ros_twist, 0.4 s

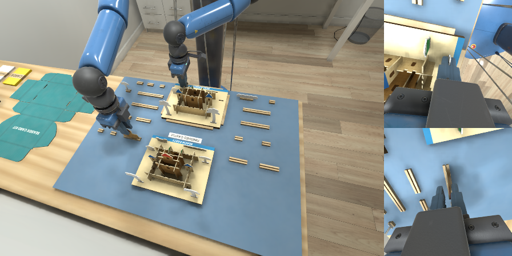R 616 -141 900, 1 0 -100, 100 0 1, 15. L 336 -12 869, 1 0 -100, -100 0 -1, 2. Base. Camera 858 225 1421, -48 -22 -85, -27 96 -9

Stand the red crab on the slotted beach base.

right_twist: {linear: {x: 0.000, y: 0.000, z: 0.000}, angular: {x: 0.00, y: 0.00, z: 0.00}}
right_gripper: {position: 0.015}
left_twist: {linear: {x: -0.002, y: 0.001, z: -0.007}, angular: {x: 0.00, y: 0.00, z: 0.00}}
left_gripper: {position: 0.000}
cmd_vel: {linear: {x: 0.000, y: 0.000}, angular: {z: 0.000}}
